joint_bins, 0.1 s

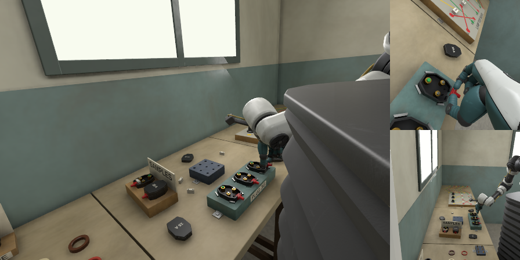R joints -41 34 118 0 -100 135, 116 -456 58, 0 0 -100, -47 -88 0, 4, tips 19 32 107, 18 59 109, 6 45 63, -10 43 56, -22 42 51. Torso joints 455. Base. Camera 186 134 375, 26 -92 -30, -97 -24 -9

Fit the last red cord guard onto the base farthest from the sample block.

128 128 128 128 128 128 0 128 128 128 128 128 128 128 128 128 128 128 128 129 127 128 128 128 128 128
